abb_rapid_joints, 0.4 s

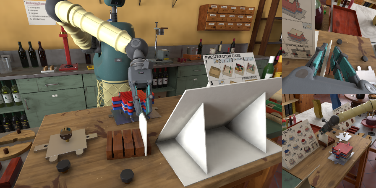R joints 115 12 51 76 80 49 77, 1019 -1 156, 65 -6 -75, -7 -100 1, 22. Torso joints 616. Base. Camera 1468 -117 388, -91 22 -36, 23 97 0
MoveAbsJ [114.9,12.2,51.0,76.3,80.1,49.0,76.9], vmax, fine, tool0;
g_MoveTo 21.8;
Set_torso [616.0];
Set_base [0.0,0.0,0.0];

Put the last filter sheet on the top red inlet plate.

MoveAbsJ [114.7,12.2,51.0,76.1,80.0,48.9,76.9], vmax, fine, tool0;
g_MoveTo 0.0;
Set_base [-0.2,0.0,0.0];
